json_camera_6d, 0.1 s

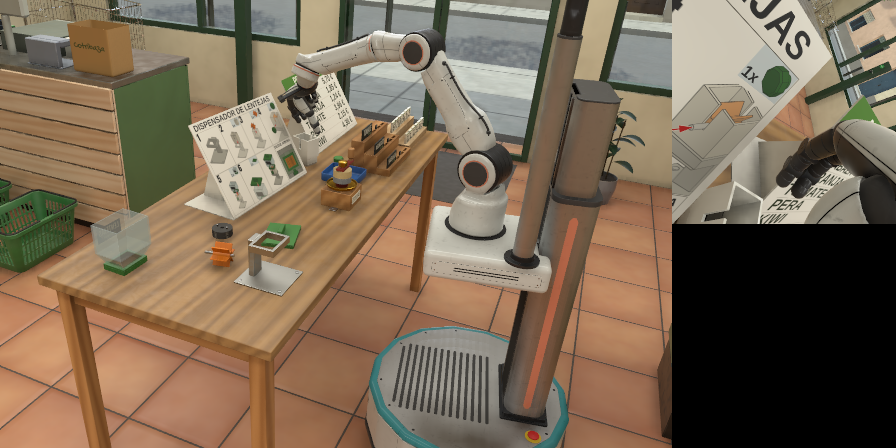R -98 -358 2136, 29 69 66, -50 -48 72, 96, tips 21 8 177, 33 125 178, 9 125 178, -14 57 94, -30 56 85. Base. Camera 851, 4 -88 -47
{"arm": {"position": [-0.098, -0.358, 2.136], "rotation": [-0.815, 0.540, -0.211, -0.502, -0.477, 0.721], "gripper": 0.096, "thumb": [0.021, 0.008, 0.177], "index": [0.033, 0.125, 0.178], "middle": [0.009, 0.125, 0.178], "ring": [-0.014, 0.057, 0.094], "little": [-0.030, 0.056, 0.085]}, "base": [0.000, 0.000, 0.000]}

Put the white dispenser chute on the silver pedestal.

{"arm": {"position": [-0.100, -0.355, 2.139], "rotation": [-0.729, 0.618, -0.294, -0.626, -0.428, 0.652], "gripper": 0.096, "thumb": [0.022, 0.008, 0.177], "index": [0.033, 0.125, 0.178], "middle": [0.009, 0.125, 0.178], "ring": [-0.014, 0.057, 0.094], "little": [-0.030, 0.056, 0.085]}, "base": [0.000, 0.000, 0.000]}
